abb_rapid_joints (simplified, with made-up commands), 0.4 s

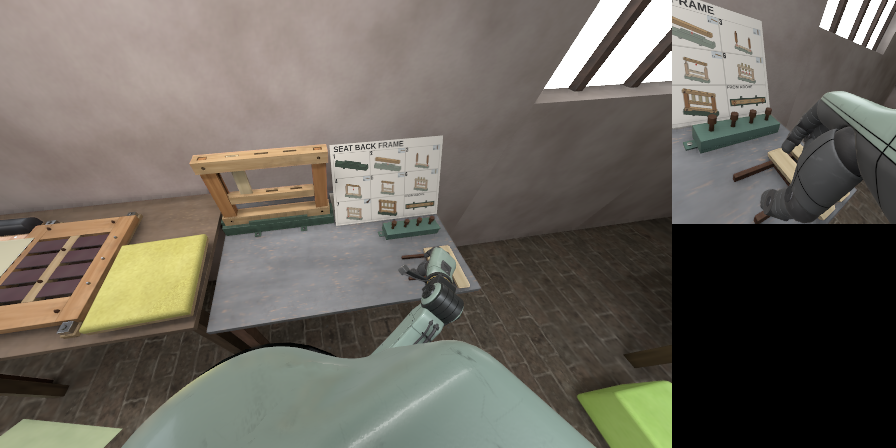R joints 90 2 122 23 -71 4, 201 -523 162, 41 -22 -89, 7 -96 27, 35, tips 19 19 149, 20 94 150, 8 53 90, -13 48 80. Torso joints 668. Base. Head -40 50. Camera 89 -50 833, 49 -41 -77, -64 -77 0
MoveAbsJ [89.9,2.3,121.5,22.9,-71.3,3.9], v10, fine, tool0;
g_MoveTo 35.3;
Set_thumb [19.3,18.8,148.6];
Set_index [19.5,93.7,150.2];
Set_middle [8.0,52.7,89.6];
Set_ring [-13.2,48.2,79.7];
Set_torso [668.4];
Set_base [0.0,0.0,0.0];
Set_head [-40.0,50.0];

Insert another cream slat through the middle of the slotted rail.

MoveAbsJ [92.5,5.6,113.8,12.8,-71.0,17.1], v300, fine, tool0;
g_MoveTo 35.8;
Set_thumb [18.9,19.2,148.6];
Set_index [19.8,94.0,150.2];
Set_middle [7.9,52.7,89.7];
Set_ring [-13.3,48.2,79.8];
Set_base [0.2,0.0,0.0];
Set_head [-39.9,50.0];
